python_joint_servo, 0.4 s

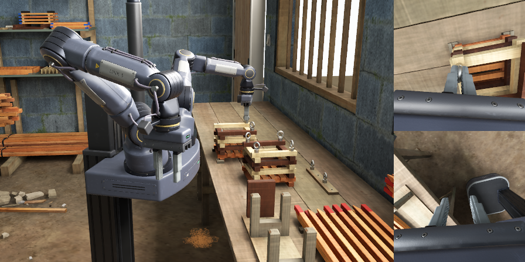R joints -42 -28 -65 113 -45 76 87, 240 -465 283, 0 0 -100, -99 16 0, 38. L joints 106 51 82 84 -69 79 -20, 268 636 170, 0 0 -100, 6 -100 0, 6. Torso joints 568. Base. Camera 569 -1402 670, -25 93 -27, 97 26 -1
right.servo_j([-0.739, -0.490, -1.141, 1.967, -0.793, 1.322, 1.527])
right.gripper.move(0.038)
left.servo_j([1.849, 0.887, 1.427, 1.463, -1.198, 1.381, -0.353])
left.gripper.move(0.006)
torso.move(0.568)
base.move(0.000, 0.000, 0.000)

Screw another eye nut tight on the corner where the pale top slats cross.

right.servo_j([-0.740, -0.490, -1.145, 1.969, -0.794, 1.319, 1.527])
left.servo_j([1.853, 0.907, 1.452, 1.465, -1.221, 1.400, -0.555])
left.gripper.move(0.000)
